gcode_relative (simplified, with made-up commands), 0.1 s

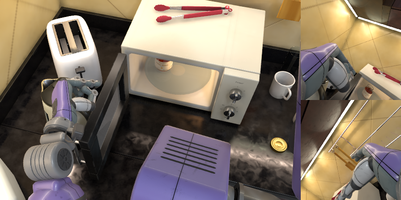R 571 -118 415, 20 98 -4, 97 -20 12, 96, tips 15 -12 123, 21 106 124, 4 106 125, -13 107 122. L 335 446 297, 85 -37 -38, -49 -82 -30, 0, tips 21 -44 80, 17 -47 124, 6 -44 75, -10 -40 66. Camera -84 181 887, 57 18 -80, 32 -95 2

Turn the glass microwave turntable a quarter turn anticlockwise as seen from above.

T2 G91 G1 X13.1 Y-9.6 Z-1.9 A3.4 B0.9 C-1.1 S0.0
